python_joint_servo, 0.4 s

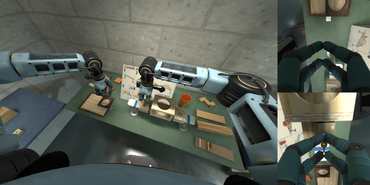R joints 86 16 -90 91 -93 89 89, 443 4 240, -2 0 -100, -97 23 2, 0, tips 19 -6 130, 19 8 131, -19 7 131, -19 -7 131. L joints 115 55 -123 111 -81 74 38, 448 239 252, 0 0 -100, 98 -21 0, 0, tips 19 5 130, 19 -8 130, -19 -9 130, -19 5 130. Torso joints 863. Base. Camera 130 10 696, 62 7 -79, 11 -99 0
right.servo_j([1.501, 0.280, -1.579, 1.596, -1.622, 1.551, 1.546])
right.gripper.move(0.000)
right.move_thumb(0.019, -0.006, 0.130)
right.move_index(0.019, 0.008, 0.131)
right.move_middle(-0.019, 0.007, 0.131)
right.move_ring(-0.019, -0.007, 0.131)
left.servo_j([2.014, 0.960, -2.148, 1.940, -1.409, 1.293, 0.669])
left.gripper.move(0.000)
left.move_thumb(0.019, 0.005, 0.130)
left.move_index(0.019, -0.008, 0.130)
left.move_middle(-0.019, -0.009, 0.130)
left.move_ring(-0.019, 0.005, 0.130)
torso.move(0.863)
base.move(0.000, 0.000, 0.000)

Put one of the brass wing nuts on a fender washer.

right.servo_j([1.446, 0.273, -1.622, 1.577, -1.681, 1.484, 1.505])
right.move_thumb(0.019, 0.004, 0.125)
right.move_index(0.019, -0.010, 0.121)
right.move_middle(-0.019, -0.010, 0.121)
right.move_ring(-0.019, 0.011, 0.121)
left.servo_j([2.014, 0.961, -2.148, 1.940, -1.408, 1.292, 0.667])
left.move_thumb(0.019, 0.003, 0.129)
left.move_index(0.019, -0.004, 0.129)
left.move_middle(-0.019, -0.005, 0.129)
left.move_ring(-0.019, 0.001, 0.129)
